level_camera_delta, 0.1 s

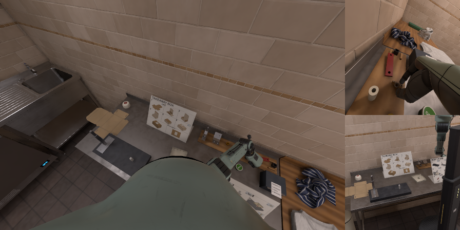R 600 928 261, 11 98 13, 76 0 -65, 7, tips 20 37 149, 21 73 150, 8 52 90, -13 49 80. Base. Head 6 53. Camera 963, 0 80 60, 100 0 0

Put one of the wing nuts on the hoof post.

R500500500500500500494t500504500i501495500m500500500r500500499 B500500500
